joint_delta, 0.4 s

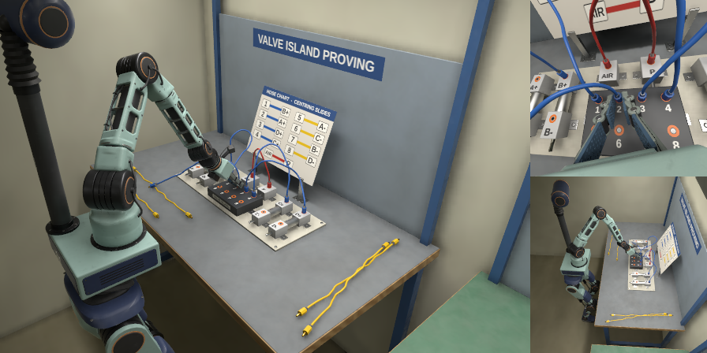R joints -47 42 -27 121 -13 -20 34, 582 207 70, 65 15 -75, 22 -98 0, 16. Torso joints 421. Base. Camera -257 -981 899, 56 67 -48, 77 -63 2

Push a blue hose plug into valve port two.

R499496499502500502499516 B500500500
